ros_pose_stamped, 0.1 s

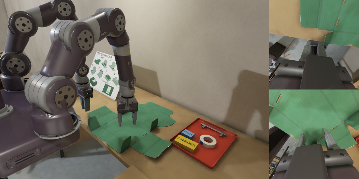R 408 -108 881, 0 0 -100, 86 -51 0, 61. L 315 127 900, 1 0 -100, -2 -100 0, 24. Base. Camera -84 -652 1396, 64 65 -41, 72 -70 2
right_pose: {position: {x: 0.4080, y: -0.1078, z: 0.8807}, orientation: {x: -0.870, y: -0.493, z: -0.002, w: 0.001}}
right_gripper: {position: 0.0608}
left_pose: {position: {x: 0.3154, y: 0.1272, z: 0.9000}, orientation: {x: 1.000, y: -0.009, z: 0.004, w: 0.000}}
left_gripper: {position: 0.0237}
base: {forward: 0.0000, left: 0.0000, turn_left: 0.000}

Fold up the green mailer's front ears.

right_pose: {position: {x: 0.4267, y: -0.1011, z: 0.8598}, orientation: {x: -0.763, y: -0.646, z: -0.005, w: -0.003}}
right_gripper: {position: 0.0688}
left_pose: {position: {x: 0.3155, y: 0.1271, z: 0.8998}, orientation: {x: 1.000, y: -0.009, z: 0.004, w: 0.000}}
base: {forward: 0.0002, left: 0.0000, turn_left: 0.000}
